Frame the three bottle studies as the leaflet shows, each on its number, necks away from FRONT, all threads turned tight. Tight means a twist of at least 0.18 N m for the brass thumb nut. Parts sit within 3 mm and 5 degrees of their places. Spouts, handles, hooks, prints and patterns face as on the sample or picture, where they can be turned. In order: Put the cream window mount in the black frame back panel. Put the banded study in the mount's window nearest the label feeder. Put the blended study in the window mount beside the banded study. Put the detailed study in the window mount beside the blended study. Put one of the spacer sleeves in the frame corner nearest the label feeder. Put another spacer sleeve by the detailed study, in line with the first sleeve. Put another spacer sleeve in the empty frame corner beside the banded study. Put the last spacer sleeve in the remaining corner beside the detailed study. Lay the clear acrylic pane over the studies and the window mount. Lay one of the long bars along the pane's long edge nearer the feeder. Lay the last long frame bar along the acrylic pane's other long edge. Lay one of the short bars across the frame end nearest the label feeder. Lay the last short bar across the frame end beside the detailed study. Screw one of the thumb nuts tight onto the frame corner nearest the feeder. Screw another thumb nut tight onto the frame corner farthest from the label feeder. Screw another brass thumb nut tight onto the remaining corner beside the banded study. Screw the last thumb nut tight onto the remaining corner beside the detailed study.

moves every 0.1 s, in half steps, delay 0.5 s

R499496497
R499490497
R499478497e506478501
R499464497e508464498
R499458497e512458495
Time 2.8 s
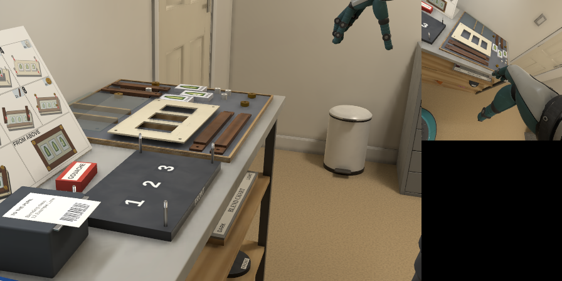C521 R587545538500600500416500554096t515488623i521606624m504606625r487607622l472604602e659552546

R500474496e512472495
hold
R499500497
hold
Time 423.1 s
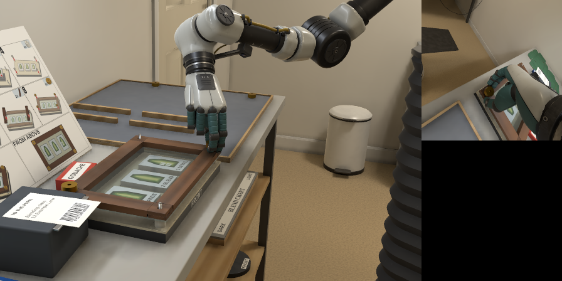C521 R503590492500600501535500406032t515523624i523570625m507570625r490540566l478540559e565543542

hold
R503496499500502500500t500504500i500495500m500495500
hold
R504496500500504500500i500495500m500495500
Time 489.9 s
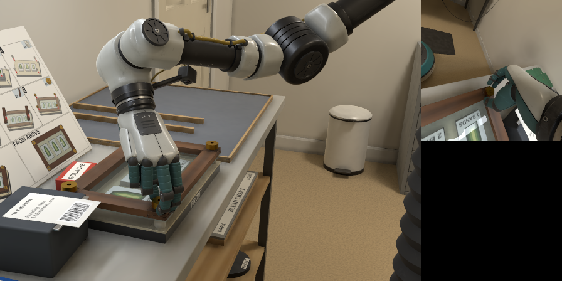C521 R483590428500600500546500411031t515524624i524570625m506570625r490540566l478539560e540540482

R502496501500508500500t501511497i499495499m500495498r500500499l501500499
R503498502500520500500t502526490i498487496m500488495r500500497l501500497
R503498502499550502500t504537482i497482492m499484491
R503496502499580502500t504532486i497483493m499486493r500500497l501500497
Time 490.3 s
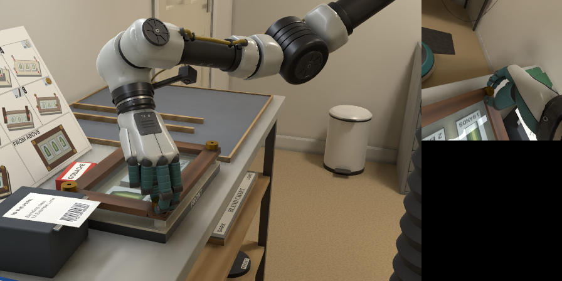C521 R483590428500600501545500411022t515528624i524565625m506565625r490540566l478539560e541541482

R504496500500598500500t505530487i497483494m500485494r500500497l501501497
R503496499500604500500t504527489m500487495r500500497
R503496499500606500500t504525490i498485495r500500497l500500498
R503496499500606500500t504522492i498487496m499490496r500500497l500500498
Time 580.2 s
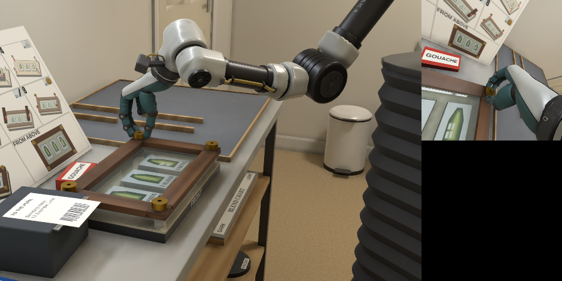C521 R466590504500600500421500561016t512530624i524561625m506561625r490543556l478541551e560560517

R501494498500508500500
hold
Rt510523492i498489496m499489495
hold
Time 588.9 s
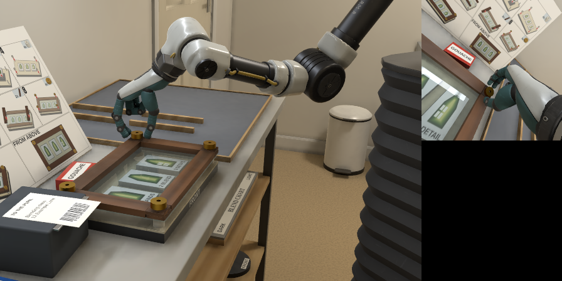C521 R464590504500600501402500519025t515526625i524565625m506567625r491540566l479539559e561562527

R501494498500538500500t503530488i497485495m499489495r500500497
R500494500500548500500t504530488r500500497l501501498
R502494501502550501500t504529488m500488494l501501498
R502494501502550501500t507531488m500487494r500500497l500500498
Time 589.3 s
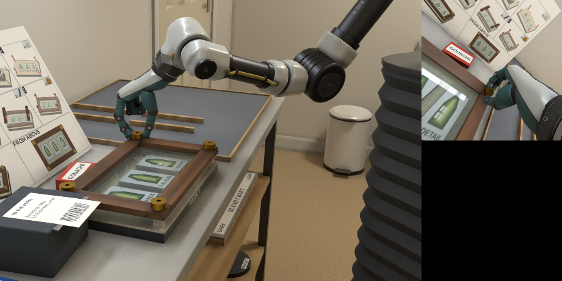C521 R464590504500600501402500522018t515529624i524562625m506562624r490540564l478539558e561562526

R503494502500550500500t509531487m500486494l500500498
R502494504500550500500t511531487i497486494m499485493r500501497l500500498
R502494504501548498500t512528489i497488495m499487494l500501498
R504494505503538499500t513526490i498489496
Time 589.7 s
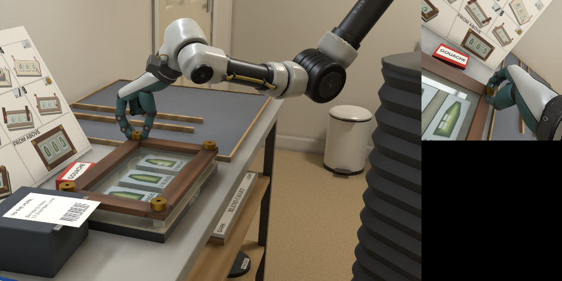C521 R464590503501600500412500548016t511530624i524560625m506563625r490540561l479540555e560560519

R504496500499484502500t515526490i498490496r499501499l500501499
R504496500499470502500l500501499
Rt516526490r499501499
hold
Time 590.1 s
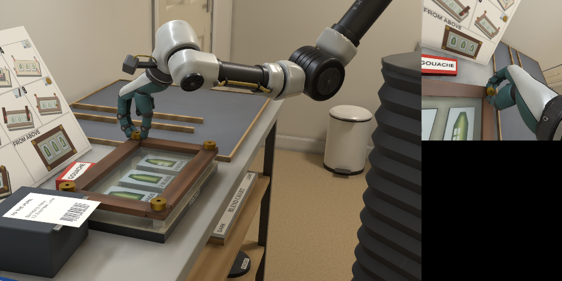C521 R464590503501600500433501574015t508532623i524559624m506563625r491541558l479540552e556556512

hold
Rt507513496i498494498m500494497
Rt499500500i500501500m500499500
Rt500498500i500502500m500502500
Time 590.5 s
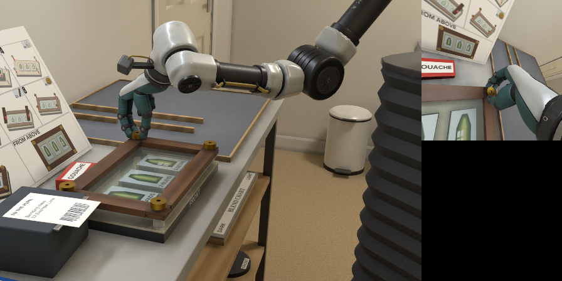C521 R464590503500600499428500569015t511531624i525559624m505563624r490541557l478541551e557557513

Rt500496500i500505500m500504500
Rt502491500i501511500m500511500r500500502l500499501
R503496499t504490500i499512500m501509500r501497503l501497503
Rt503494501i499508501m501504501r500499506l501498505
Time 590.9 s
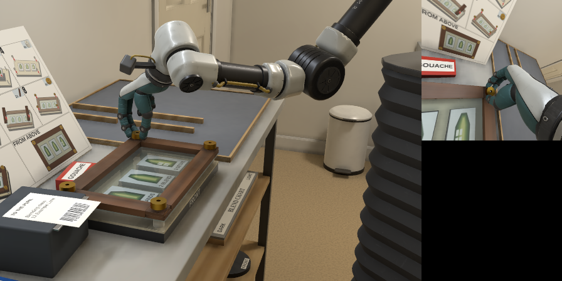C521 R464590503500600500427500569016t511531624i525559624m505563624r490542556l478542551e557557513

Rl500499503
Rt501501500r500500503l500500502
Rr500500502l500500502
R503484499t501501500r500500502
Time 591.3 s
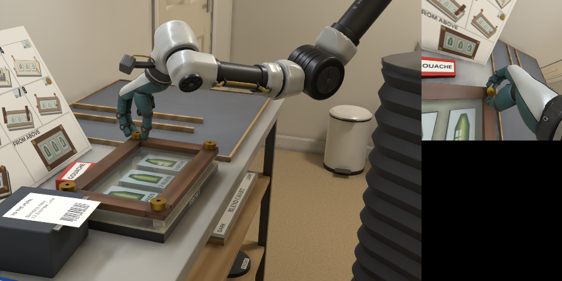C521 R464590504500600500428500569035t512522624i525570625m505573625r490541558l478540552e557557513

R504466500m500501500r500500502l501500502
R508444498r500500502l501500502
R517430494r500500502
R528424491
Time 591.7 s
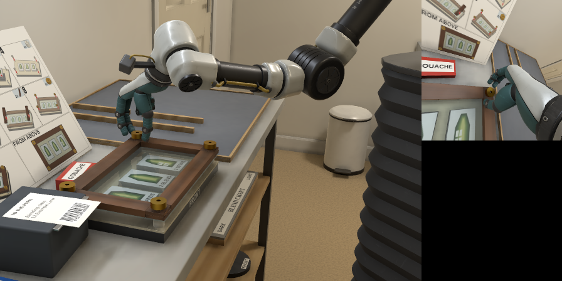C521 R464590503500600500428500569038t514520624i524573625m506573626r490540563l478539556e557557513

R540424487l500500501
R543436486
R537448489
R525468494
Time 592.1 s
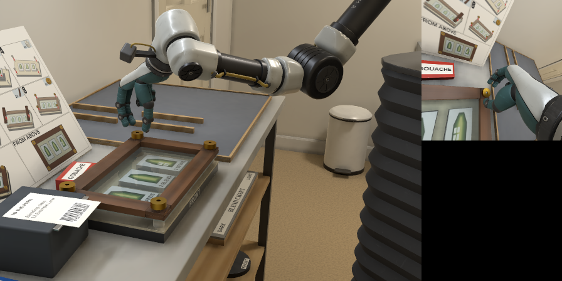C521 R466579503500600500428500569038t515521625i524573626m506573626r490540566l479539559e556557513

hold
hold
R503496499
hold
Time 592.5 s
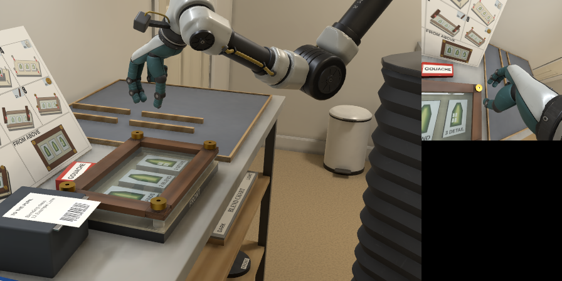C521 R472569501500600500428500569038t515521625i524573626m506573626r490540566l479539560e557557510

hold
hold
hold
R504496498
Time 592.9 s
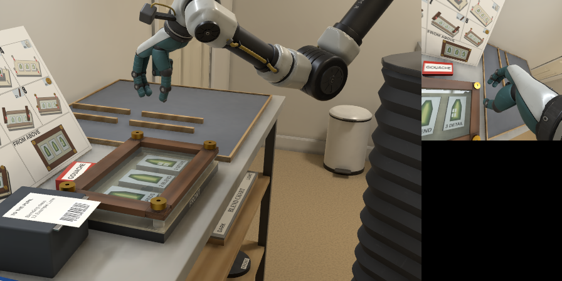C521 R474567501500600500428500569038t515521625i524573626m506573626r490540566l479539560e558557510

hold
hold
hold
hold
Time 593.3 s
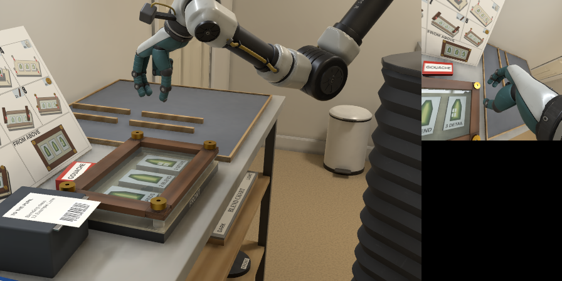C521 R474567501500600500428500569038t515521625i524573626m506573626r490540566l479539560e558557510

hold
hold
hold
hold
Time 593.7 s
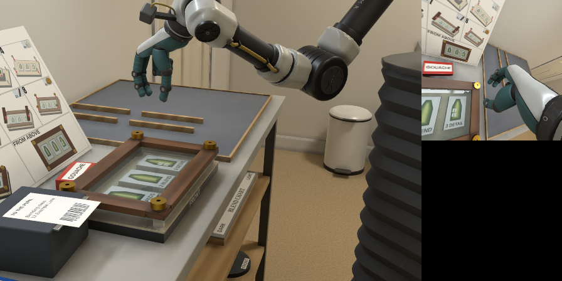C521 R474567500500600500428500569038t515521625i524573626m506573626r490540566l479539560e558557509

done
